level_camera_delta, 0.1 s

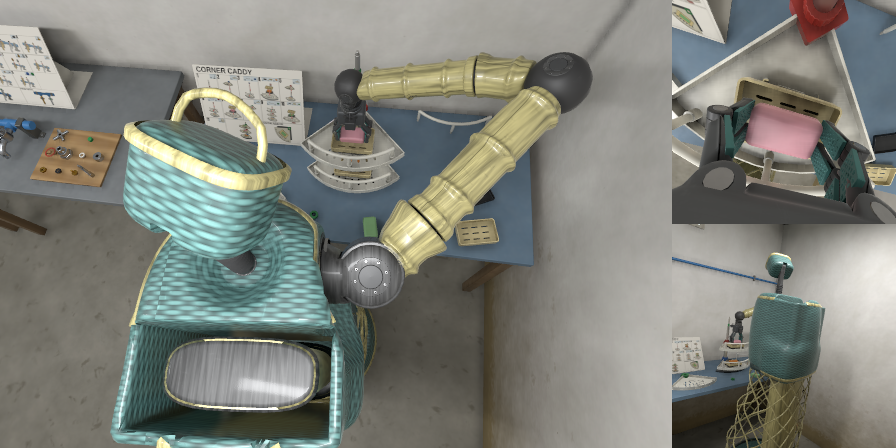R -9 1016 695, 1 100 4, 99 0 -14, 82. Base. Camera 1297, -6 94 35, 100 6 0

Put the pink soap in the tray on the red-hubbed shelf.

R500511500500500500489
